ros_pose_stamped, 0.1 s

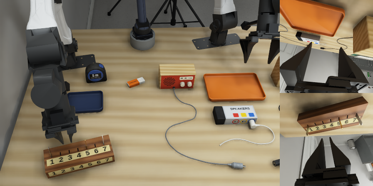R 479 -318 99, 45 1 -89, -3 100 0, 18. L 312 312 105, 57 -17 -80, 23 97 -4, 75. Camera 958 -233 743, -67 16 -73, 23 97 0
right_pose: {position: {x: 0.4792, y: -0.3177, z: 0.0993}, orientation: {x: -0.014, y: 0.973, z: 0.003, w: 0.230}}
right_gripper: {position: 0.0180}
left_pose: {position: {x: 0.3116, y: 0.3119, z: 0.1047}, orientation: {x: 0.103, y: 0.943, z: -0.057, w: 0.310}}
left_gripper: {position: 0.0750}

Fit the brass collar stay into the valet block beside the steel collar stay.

right_pose: {position: {x: 0.4778, y: -0.2852, z: 0.0993}, orientation: {x: -0.022, y: 0.973, z: 0.008, w: 0.229}}
